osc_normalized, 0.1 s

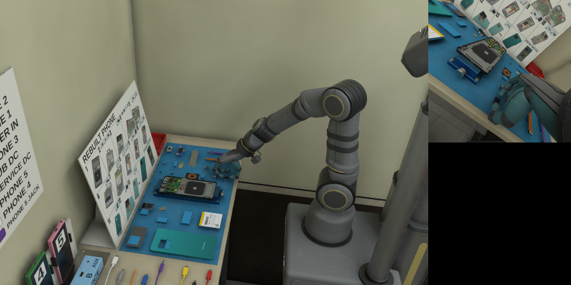R 380 -139 8, 0 12 -99, 100 -7 -1, 9, tips 14 24 91, 14 55 92, 6 37 63. Base. Camera 265 979 928, 12 -81 -57, -99 -16 3

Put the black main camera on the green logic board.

[0.000, 0.000, 0.000, 0.000, 0.000, 0.000, 0.87, -0.001, 0.032, 0.000, 0.000, -0.032, 0.000, 0.000, 0.000, 0.000, 0.000, 0.000, 0.000]
